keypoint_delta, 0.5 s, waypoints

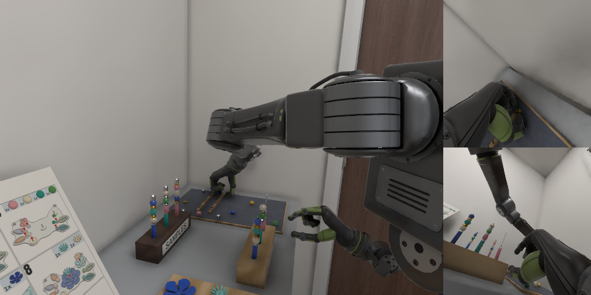R 201 343 649, -94 26 21, -21 -95 23, 15, tips 15 26 125, 15 68 125, 7 43 74, -10 40 66, -22 39 60. L 18 397 967, 0 100 -1, 79 -1 -61, 10, tips 17 -29 107, 17 -65 108, 6 -43 74, -10 -40 66, -21 -39 59. Base. Camera 404, 1 21 98, 100 -3 0

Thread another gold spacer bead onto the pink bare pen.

R500500500499496500501504498t500500500i500501501r500500500l500500500 L500502500496500503504500498t501495499i501505500m500500501r500500500l500500500
